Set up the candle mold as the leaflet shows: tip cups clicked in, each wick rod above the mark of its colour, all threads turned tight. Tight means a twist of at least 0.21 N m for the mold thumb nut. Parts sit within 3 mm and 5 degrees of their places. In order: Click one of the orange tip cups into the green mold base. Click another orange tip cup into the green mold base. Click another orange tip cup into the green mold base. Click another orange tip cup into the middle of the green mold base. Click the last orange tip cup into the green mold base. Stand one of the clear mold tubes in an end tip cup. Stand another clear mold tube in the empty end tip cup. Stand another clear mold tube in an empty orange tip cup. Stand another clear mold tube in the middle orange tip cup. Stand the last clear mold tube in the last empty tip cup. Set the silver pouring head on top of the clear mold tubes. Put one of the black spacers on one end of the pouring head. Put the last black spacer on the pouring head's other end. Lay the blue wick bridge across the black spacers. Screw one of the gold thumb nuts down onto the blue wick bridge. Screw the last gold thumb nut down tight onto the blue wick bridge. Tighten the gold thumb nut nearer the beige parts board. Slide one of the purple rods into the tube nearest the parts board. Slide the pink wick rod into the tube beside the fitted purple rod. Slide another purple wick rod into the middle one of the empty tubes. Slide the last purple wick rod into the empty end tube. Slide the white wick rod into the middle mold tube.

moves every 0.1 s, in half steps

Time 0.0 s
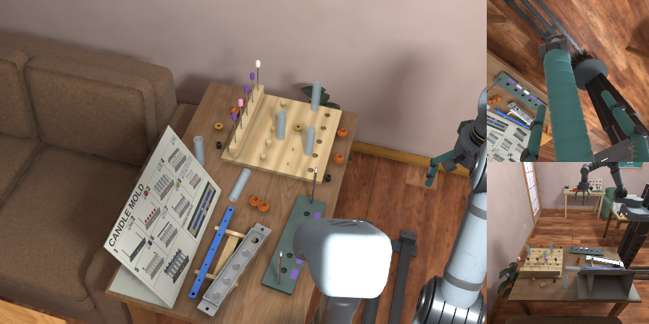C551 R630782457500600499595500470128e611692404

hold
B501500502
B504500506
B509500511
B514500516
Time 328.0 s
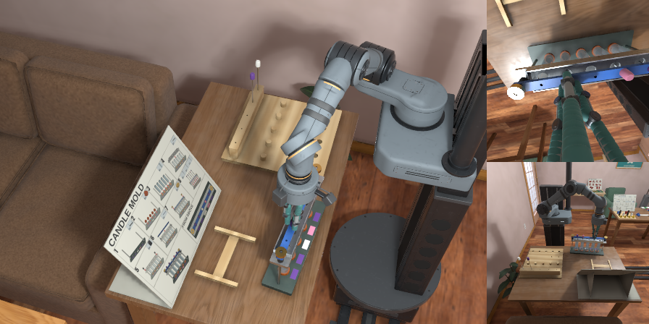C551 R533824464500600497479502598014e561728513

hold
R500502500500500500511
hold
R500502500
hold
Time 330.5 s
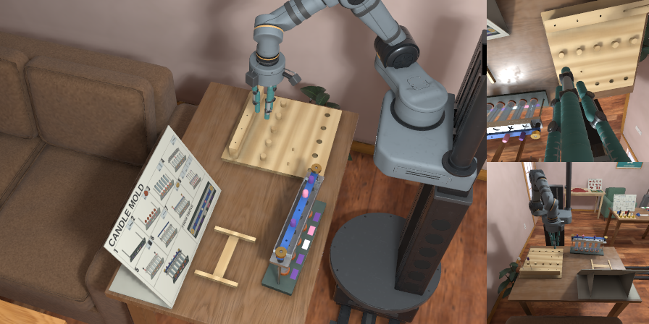C551 R516813560499600498474501597030e568713569

R481500605502500500500
R481500605504498499500
R481500605e494520546
R481500605e492524548
R483500604e486518547
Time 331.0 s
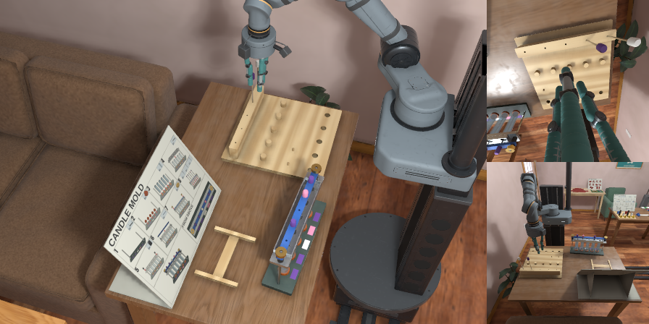C551 R511813589500600499473501596030e566717582

R481500603502498502500
R483506590
R488514563
R493516534
R498508512
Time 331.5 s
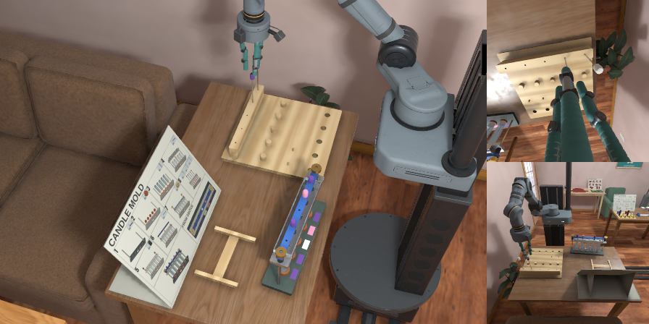C551 R508816607500600499472501596030e561722592

R498502502
hold
hold
R500516500
R500532500500500498500
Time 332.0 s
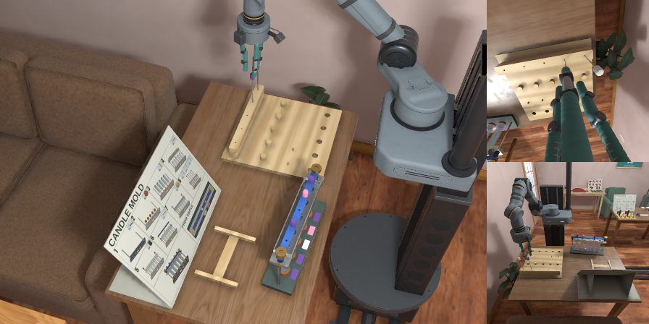C551 R508818607500600500472500596030e561722592

R500538500
R500534500
R500520500
hold
hold
R500500500500500500477
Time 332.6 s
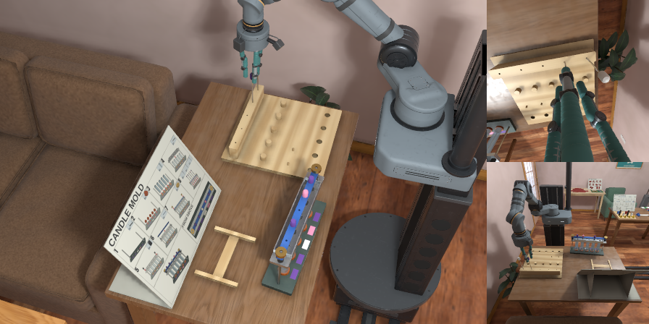C551 R507824607500600500472500596030e559725593

hold
hold
hold
hold
hold
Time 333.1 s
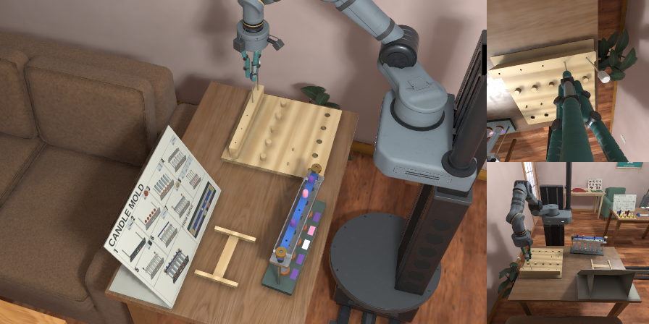C551 R508824607500600500472500596015e559725593

hold
hold
R500466500
R501436496
R504430475
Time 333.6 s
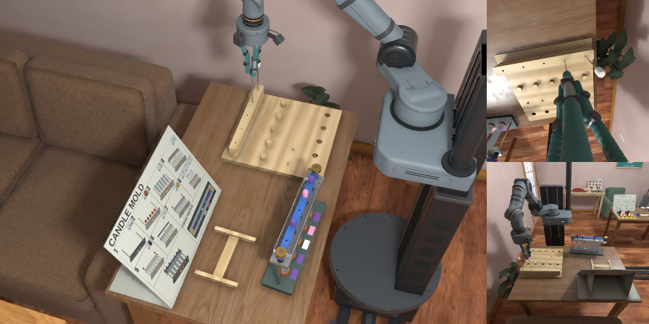C551 R507819607500600500472500596014e561722592

R508438450
R511454421500500500500
R514468404
R515474396
R515476396e519486456
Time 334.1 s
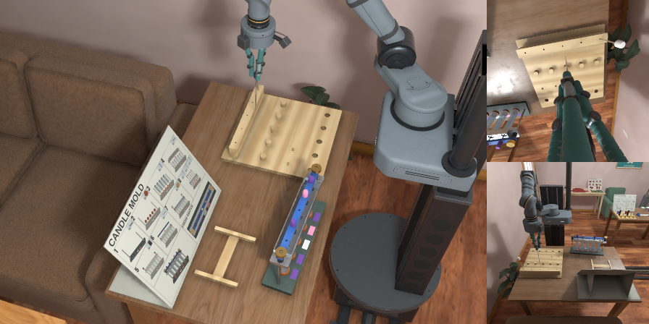C551 R511805586499600501472499596014e567713580

R515476396
R515474398
R515476396498502500500
R515476396
R515476398
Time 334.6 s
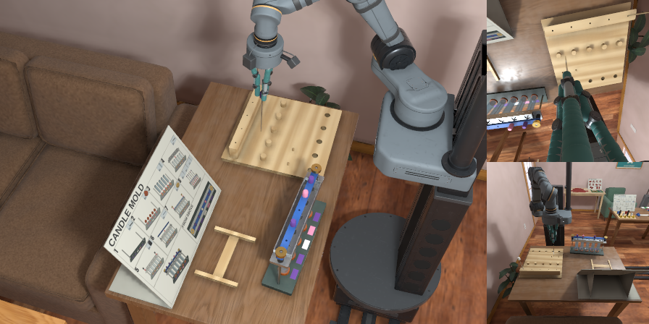C551 R515798557499600501474499596014e572709568

R515476398
R515476396
R515474396
R515474398
R515476398
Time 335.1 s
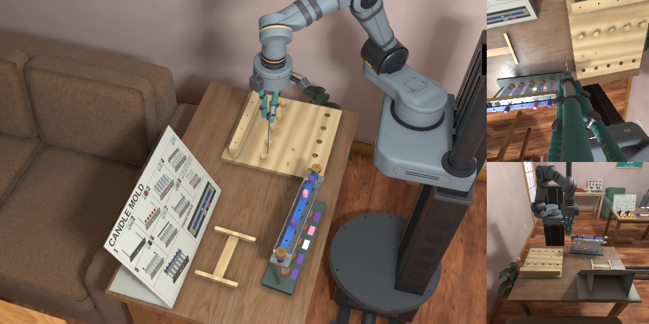C551 R519791529499600501474499596014e571708556

R515476398
R515476398
R515476398500502500500
R513476398
R513476396
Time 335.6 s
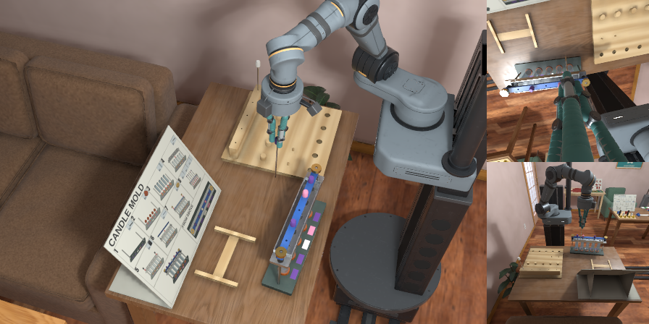C551 R523784500499600502475498597014e567709540

R515476398e485518434
R516476400498500502500
R516476400
R515476398
R513478398
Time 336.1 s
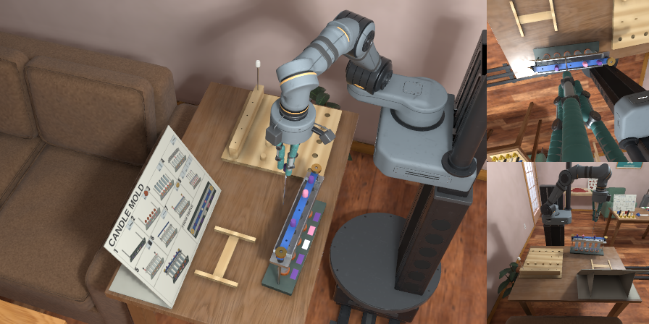C551 R528777472498600501475499597014e563713518

R512488403
R512500415500500502500
R507518446
R502532477
R499524496
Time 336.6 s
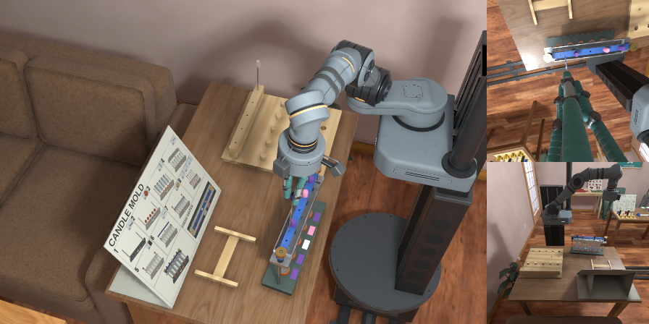C551 R530779453498600502475497597014e561718501

hold
hold
hold
hold
R496502499498500498500
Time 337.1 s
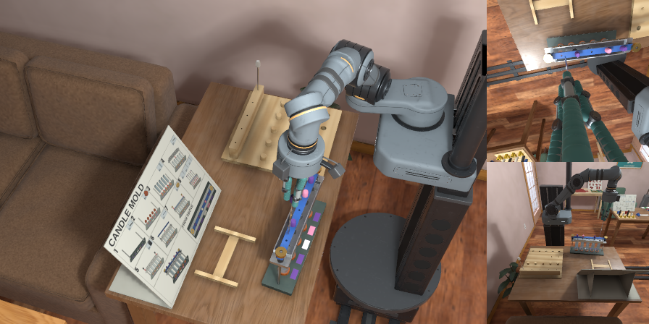C551 R530780453497600501475498597014e561718502

R493506495
R491506495496500499500
R493506495496500499500
R495508497496500499500
R498510498
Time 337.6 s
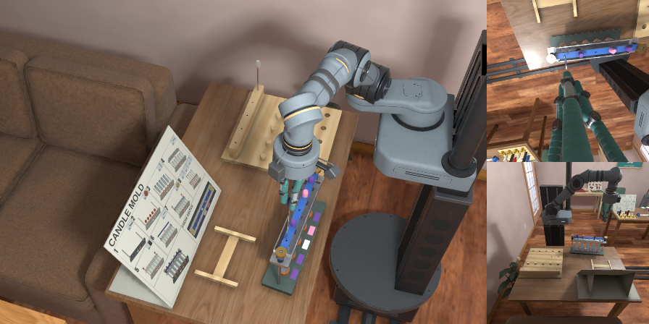C551 R528782452499600498475502597014e559719503

R502510500
R502510500
R500508500
hold
hold
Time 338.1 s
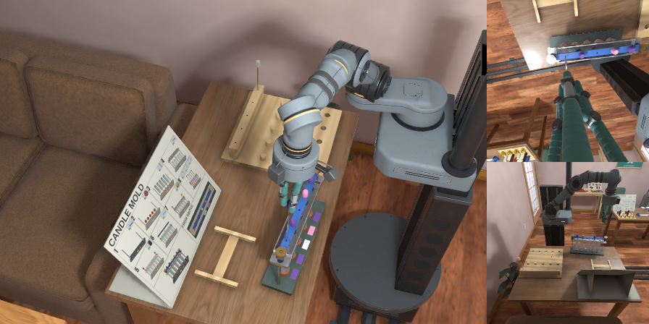C551 R528784452499600498475502597014e559720503

hold
R500522500
R500546500
R500556500e494530503
R500556500e497526505
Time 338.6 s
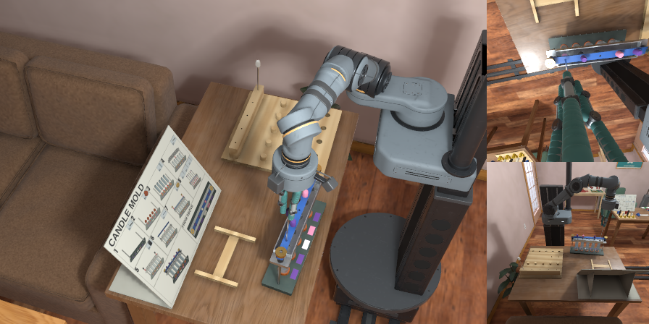C551 R528794452499600498475501597014e559724504

R500556500e499520506
R500556500
R500556500
R500556500
R500554500
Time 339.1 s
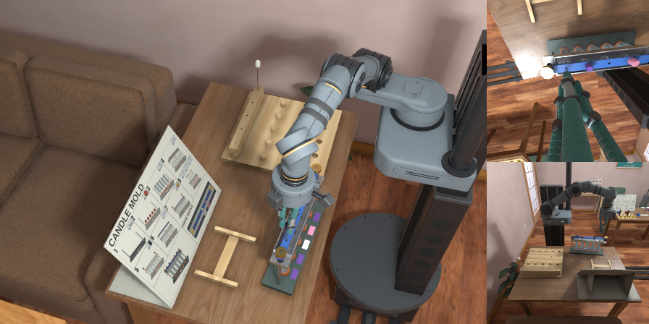C551 R529810452499600498475502597014e558730504

R500554498
R500552500
R500542500500502500500
R500524500
hold
